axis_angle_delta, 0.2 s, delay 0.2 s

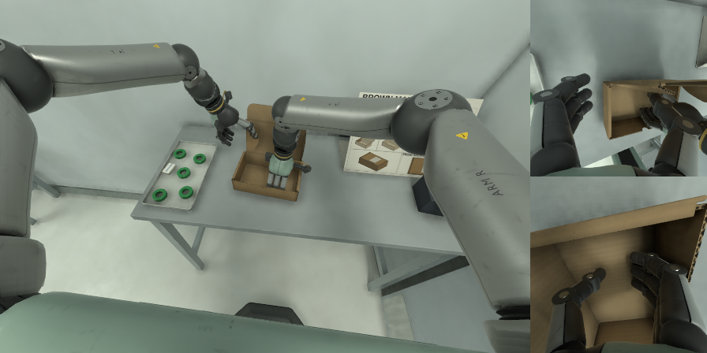R 586 11 21, 1 3 -100, -98 22 0, 35, tips 0 -28 145, 23 24 146, 0 25 147, -23 26 147. L 683 163 141, 21 -35 -91, -16 -93 33, 86, tips 0 56 144, 23 -48 147, 0 -48 147, -23 -48 147. Base. Camera 127 10 620, 62 7 -78, 12 -99 0

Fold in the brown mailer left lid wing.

right position: -0.1 0.0 -1.5; rotation: 0.72 -0.65 0.25 1.3; gripper: 3.8; thumb: 0.0 0.1 0.0; index: 0.0 0.8 0.3; middle: 0.0 0.4 0.0; ring: 0.0 0.0 0.0
left position: -2.1 1.4 0.2; rotation: 0.29 0.10 0.95 0.2; gripper: 8.0; thumb: 0.0 -0.5 0.1; index: 0.0 0.0 0.0; middle: 0.0 0.0 0.0; ring: 0.0 0.0 0.0
base: 0.0 0.0 0.0
